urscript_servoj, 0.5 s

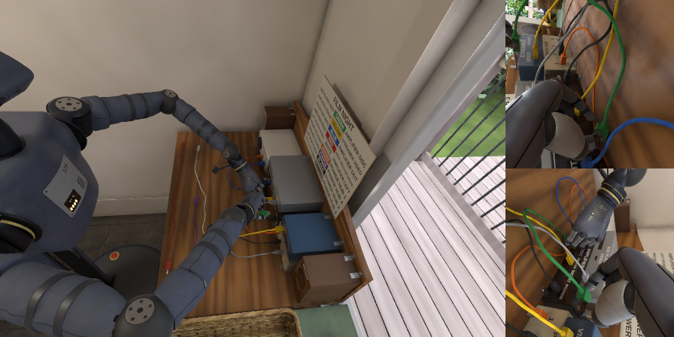R joints 95 25 -112 87 73 -18 -26, 651 9 138, 65 5 -76, -2 100 4, 7, tips 14 30 125, 15 60 126, 7 45 63, -10 43 56, -22 42 51. L joints 74 43 -99 79 97 -18 -72, 674 176 27, 63 6 -77, -10 100 0, 9, tips 15 -29 124, 15 -64 125, 6 -44 74, -10 -40 66, -22 -39 59. Torso joints 677. Base. Camera 501 -439 870, 14 66 -74, 99 -12 9
servoj([1.6578, 0.4377, -1.9604, 1.5200, 1.2774, -0.3059, -0.4588]) # right
rq_move(236) # right
set_thumb([0.014, 0.030, 0.125]) # right
set_index([0.015, 0.060, 0.126]) # right
set_middle([0.007, 0.045, 0.063]) # right
set_ring([-0.010, 0.043, 0.056]) # right
set_little([-0.022, 0.042, 0.051]) # right
servoj([1.2885, 0.7418, -1.7211, 1.3710, 1.6968, -0.3069, -1.2590]) # left
rq_move(230) # left
set_thumb([0.015, -0.029, 0.124]) # left
set_index([0.015, -0.064, 0.125]) # left
set_middle([0.006, -0.044, 0.074]) # left
set_ring([-0.010, -0.040, 0.066]) # left
set_little([-0.022, -0.039, 0.059]) # left
set_torso([0.677])
set_base([0.000, 0.000, 0.0000])

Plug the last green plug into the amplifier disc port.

servoj([1.6574, 0.4379, -1.9603, 1.5202, 1.2763, -0.3057, -0.4581]) # right
rq_move(255) # right
set_thumb([0.015, 0.044, 0.120]) # right
set_index([0.017, 0.048, 0.121]) # right
set_ring([-0.010, 0.043, 0.055]) # right
servoj([1.3257, 0.7442, -1.7793, 1.4044, 1.6509, -0.2770, -1.1769]) # left
set_thumb([0.015, -0.030, 0.124]) # left
set_index([0.015, -0.064, 0.126]) # left
set_middle([0.006, -0.043, 0.074]) # left
set_base([0.000, 0.000, -0.0002])
